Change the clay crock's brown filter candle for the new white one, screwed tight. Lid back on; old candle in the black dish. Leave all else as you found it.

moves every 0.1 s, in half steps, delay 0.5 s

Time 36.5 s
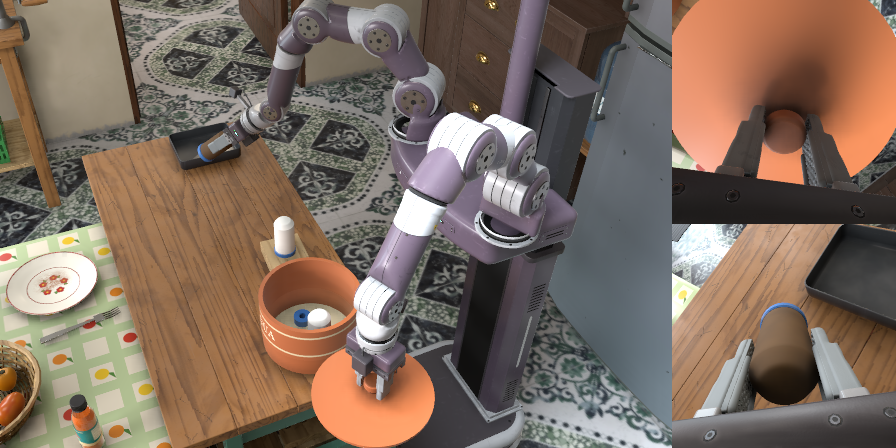C541 R424782660428565526544514589050e493680633 L520770448500600500575500434035e553661484

R464522594510512518500
R471518579509510515500e508588521 Le500498500
R478512558506508511500
R488506536503504508500
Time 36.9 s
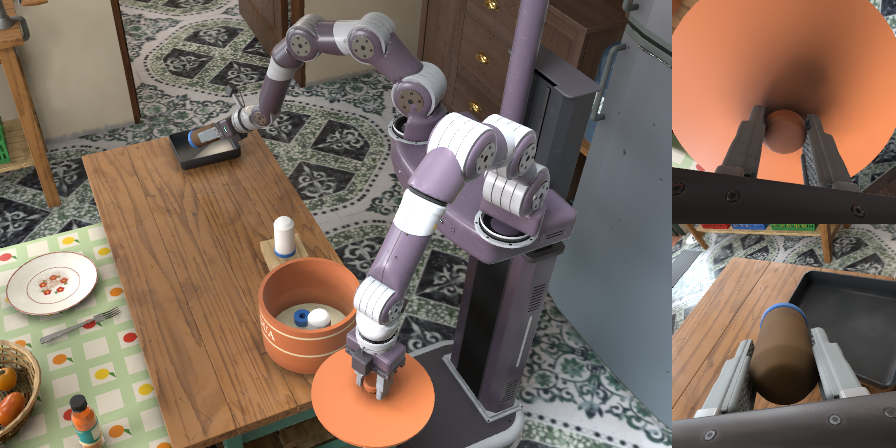C541 R414789682424553538552515584050e489696643 L520769448500600500575500434035e553661484

R496500518502502505500
hold
hold
hold
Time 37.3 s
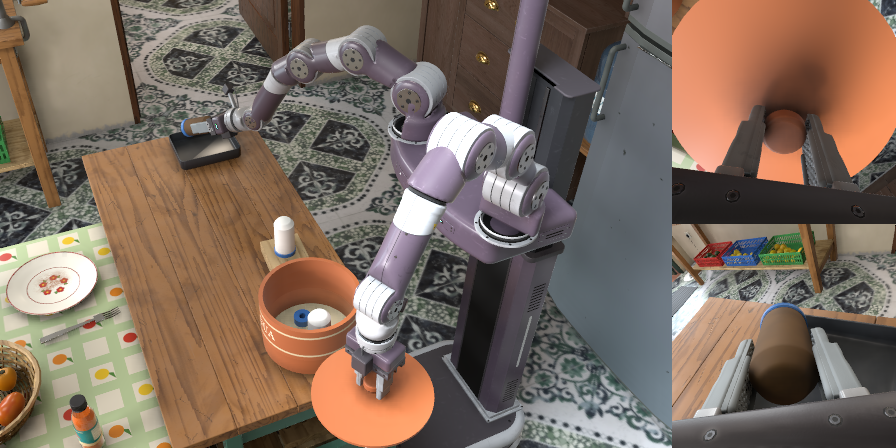C541 R406795701422542547557516580050e488715650 L520769448500600500575500434035e553661484

hold
hold
R503494499
hold
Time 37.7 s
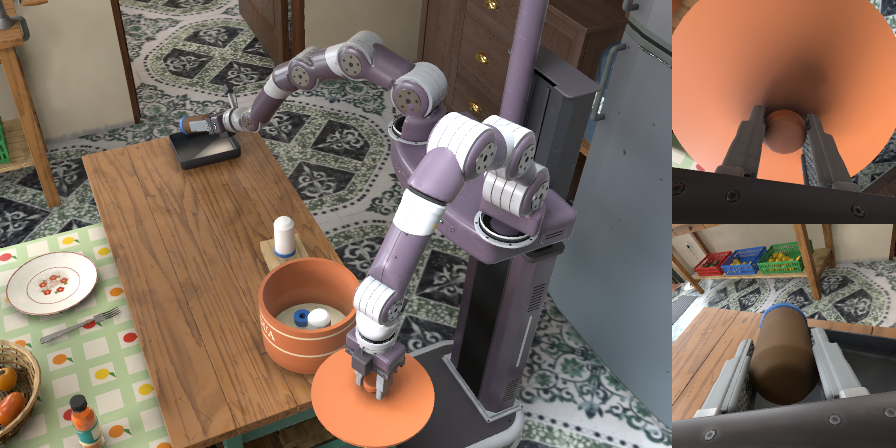C541 R405795705422539548558517580050e489721651 L520769448500600500575500434035e553661484

R503496499
hold
R503496499
R507502499
R513516501
R515532500499502502500
R515544500
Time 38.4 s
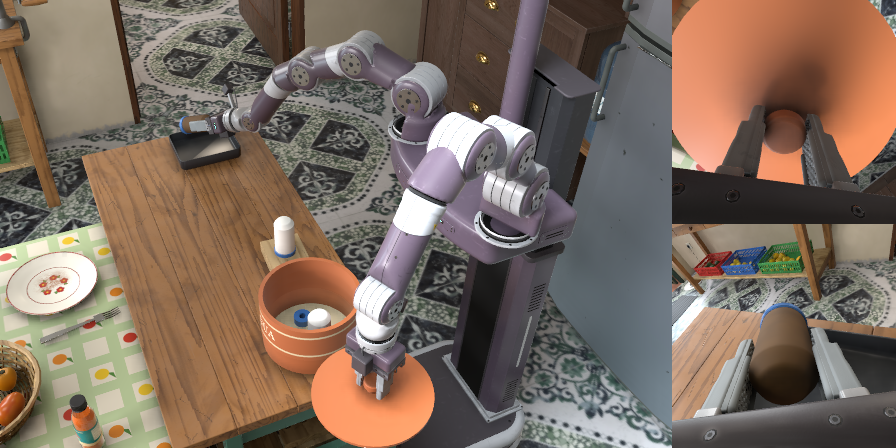C541 R405795705422539548558517580050e489721651 L520769448500600500575500434035e553661484

R511542500
R507536499
R508526497498500495500
R515526491491500485500
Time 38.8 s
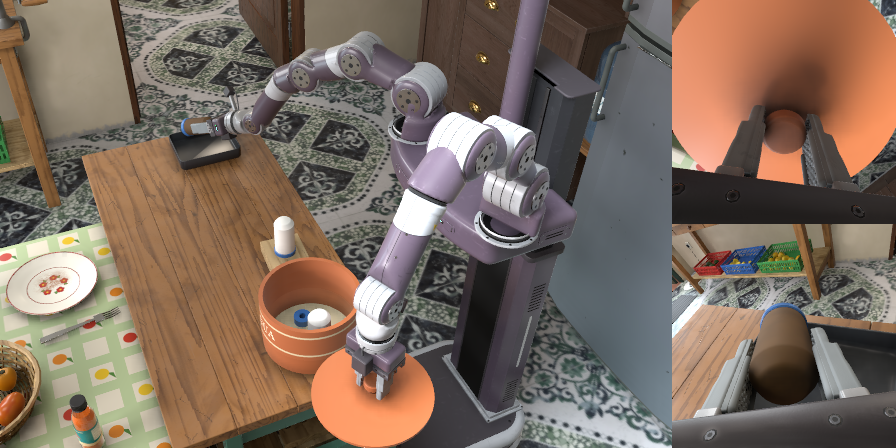C541 R406798705422539549558517580050e489723651 L520770448500600500575500434035e553661484

R523536488485500476500
R525546487481500469509
R519534493486500474516
R516530494
